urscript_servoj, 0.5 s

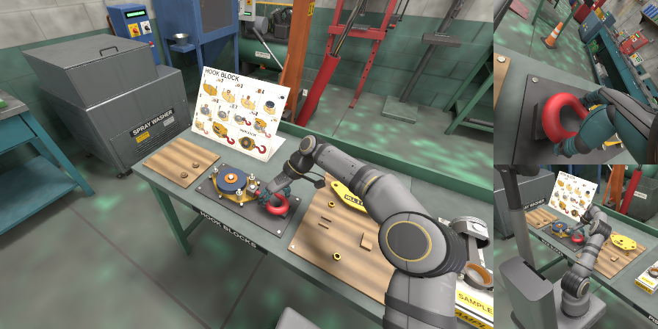R joints -8 52 46 67 -1 74 -97, 408 341 29, 7 -2 -100, -74 67 -6, 65, tips 12 2 105, 17 81 106, 3 78 105. Torso joints 483. Base. Camera 10 204 589, 61 38 -70, 53 -85 0
servoj([-0.1358, 0.9013, 0.8043, 1.1710, -0.0186, 1.2920, -1.6905])
rq_move(49)
set_thumb([0.012, 0.002, 0.105])
set_index([0.017, 0.081, 0.106])
set_middle([0.003, 0.078, 0.105])
set_torso([0.483])
set_base([0.000, 0.000, 0.0000])

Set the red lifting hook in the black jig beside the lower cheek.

servoj([-0.1355, 0.9117, 0.8026, 1.1710, -0.0190, 1.2852, -1.6972])
rq_move(55)
set_thumb([0.013, 0.001, 0.105])
set_middle([0.003, 0.079, 0.106])
